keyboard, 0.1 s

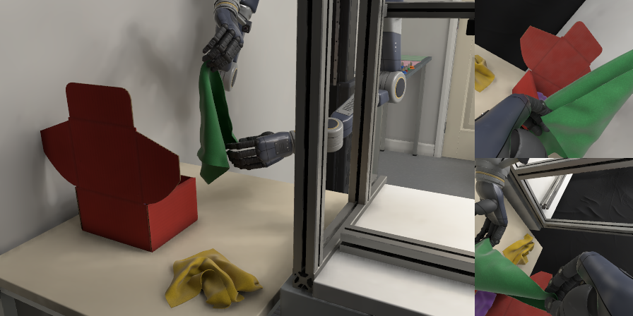R -67 176 1154, -61 70 -37, 63 14 -76, 0, tips 15 44 123, 21 57 125, 4 56 125, -12 51 122, -27 53 109. L -11 384 1165, -85 18 50, 51 -1 86, 49, tips 15 -15 124, 21 -79 125, 4 -79 125, -12 -79 121, -28 -81 109. Base. Camera 549, -1 34 94, 100 3 0

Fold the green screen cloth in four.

L> r2 s3 x6 index 0 2 0 middle 0 3 0 ring 0 -2 0 little 0 -1 0
